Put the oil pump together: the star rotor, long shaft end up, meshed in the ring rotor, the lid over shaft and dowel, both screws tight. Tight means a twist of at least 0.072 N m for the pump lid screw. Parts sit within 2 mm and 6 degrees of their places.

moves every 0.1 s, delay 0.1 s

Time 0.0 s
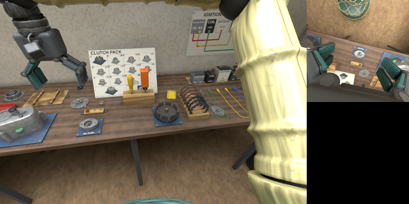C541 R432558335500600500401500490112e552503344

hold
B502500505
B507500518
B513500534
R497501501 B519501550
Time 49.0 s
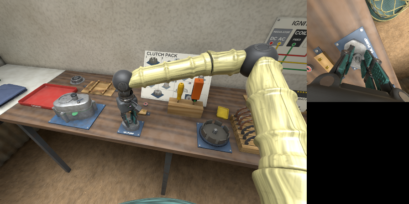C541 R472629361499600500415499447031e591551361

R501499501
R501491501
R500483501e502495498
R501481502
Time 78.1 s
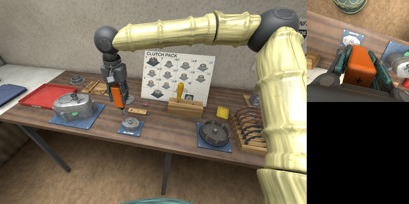C541 R464593363499600501402499521042e584526354

hold
R499506500
hold
hold
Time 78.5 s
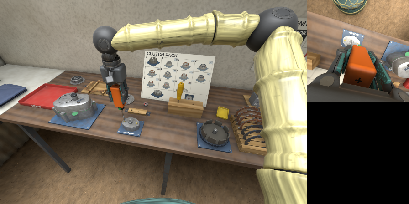C541 R464593363500600501402500522042e584525354

hold
hold
hold
R500506500
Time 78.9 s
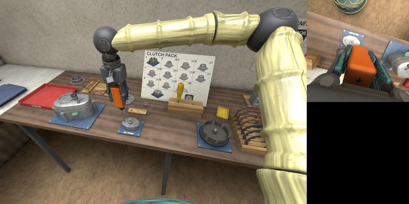C541 R464593363500600501402499522042e584526354

R500506500499501500500
hold
hold
hold
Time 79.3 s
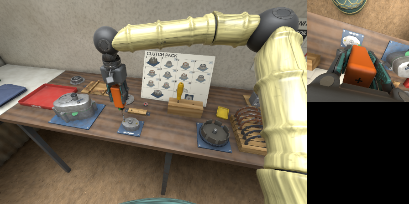C541 R464593363499600501403499523042e584526354

R500506499
hold
R499506500
R499506500
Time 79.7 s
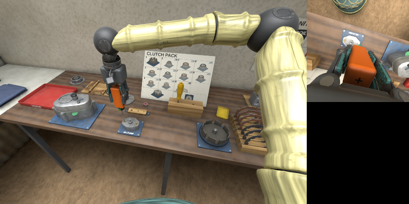C541 R464593363499600501403499523042e584526354

hold
hold
R500505500499501500500
R500506500
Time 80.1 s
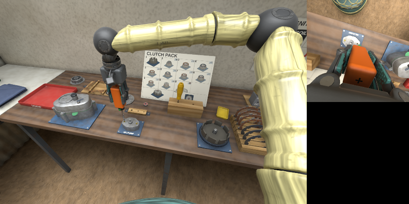C541 R464593363499600501403499522042e584526354

hold
hold
hold
R500499500500500500500
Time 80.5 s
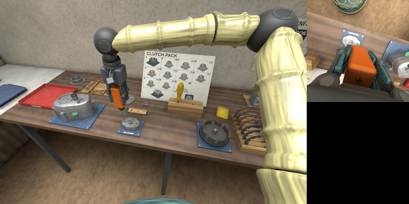C541 R464593363499600501403499522042e584526354

hold
hold
hold
hold
R499491500
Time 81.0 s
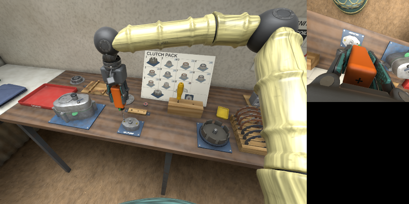C541 R464593363499600501402499520042e584526354

R501482501500503500500
R505474504
R512466507
R525473508
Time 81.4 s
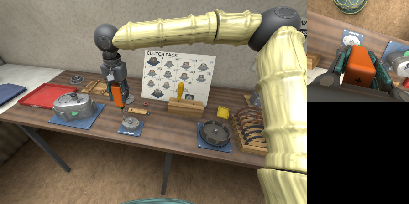C541 R465589364499600500403499523042e585524352

R536480513
R545481512
R550482509
R551486507500501499500
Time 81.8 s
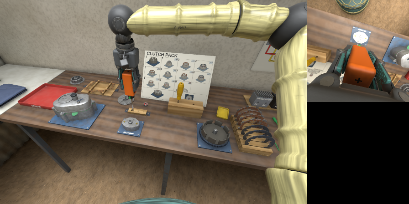C541 R479579368499600501403498523042e599522347

R551490508
R552492507
R553492506e544513480
R554493507
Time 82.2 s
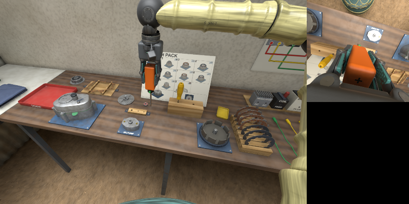C541 R501574372499600501403499524042e618524339

R554496509
R554498509500501500500
R553500510
R552502512
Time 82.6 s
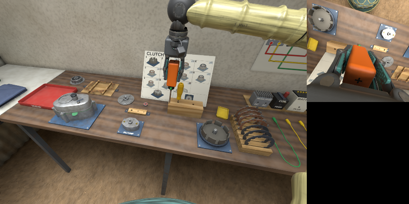C541 R525573376498600501403498525042e636531329

R551506515
R547511517
R543515517e521519485
R532515514e515517490
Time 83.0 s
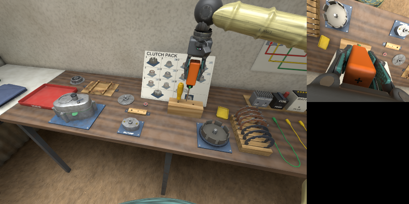C541 R547575382498600501403498525042e649538319

R520513510
R508507505
hold
hold
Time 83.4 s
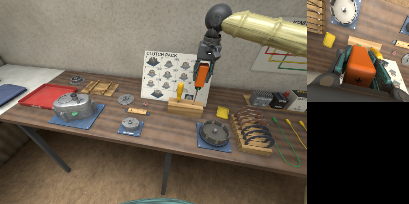C541 R557581386498600501403498525042e654543316

hold
hold
R501502503
R500506507499499499500
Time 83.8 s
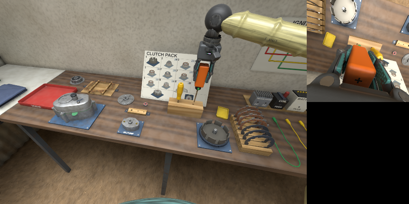C541 R557581387499600501403498525042e654543316

R499509506
R499509503
R500507500
R500506499
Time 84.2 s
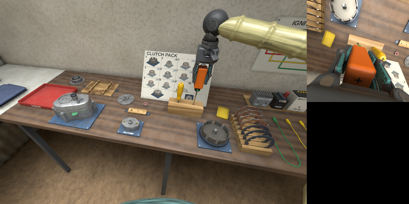C541 R557585389500600500403500524042e653544317

R499509499
R499513499
R499517499
R499519500
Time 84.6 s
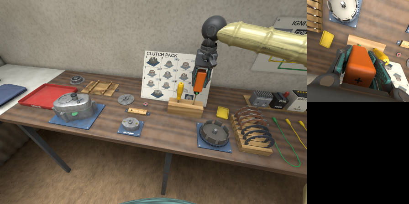C541 R557591389500600500403500524042e654546317

R499520500
R500519500
R500515499
R499510499
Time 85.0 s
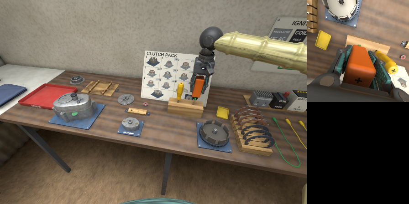C541 R557600389499600500403500524042e654548318

R499505500
R499501500
hold
hold
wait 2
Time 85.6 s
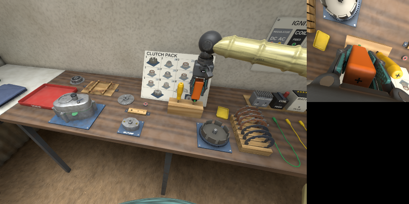C541 R557602389499600500403499524042e655550318

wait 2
R500499499500500500522
hold
R499499499
hold
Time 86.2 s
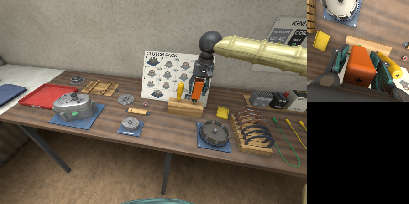C541 R557602389499600500403499524063e655550318

hold
hold
R500494500
R500484500
R499473499e498494500
